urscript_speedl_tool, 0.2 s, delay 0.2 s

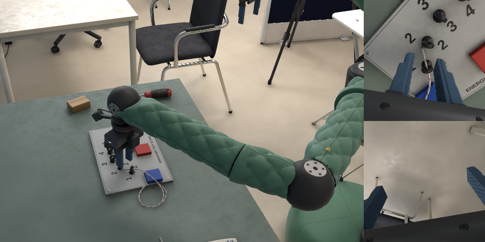R 299 733 1695, 0 100 0, -60 0 -80, 110. L -137 868 953, -4 100 3, 61 0 79, 28. Camera 1724, 2 60 80, 100 -4 0

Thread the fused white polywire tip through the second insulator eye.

speedl(in_tool([0.002, -0.003, -0.002, 0.00, 0.00, 0.00]), a=5) # right
rq_move(0) # right
speedl(in_tool([-0.164, -0.063, 0.006, -0.01, -0.05, 0.46]), a=5) # left
rq_move(190) # left
